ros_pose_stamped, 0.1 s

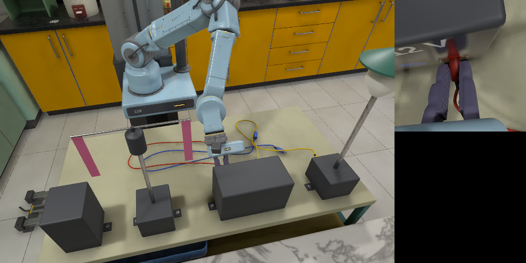R 630 198 52, 68 1 -73, 1 -100 0, 12. Base. Camera 1054 58 631, -72 12 -68, 20 98 -3
pose: {position: {x: 0.6305, y: 0.1976, z: 0.0516}, orientation: {x: -0.930, y: -0.006, z: -0.368, w: 0.003}}
gripper: {position: 0.0122}
base: {forward: 0.0000, left: 0.0000, turn_left: 0.000}

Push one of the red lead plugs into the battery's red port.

pose: {position: {x: 0.6296, y: 0.1981, z: 0.0515}, orientation: {x: -0.929, y: -0.005, z: -0.370, w: 0.002}}
gripper: {position: 0.0000}
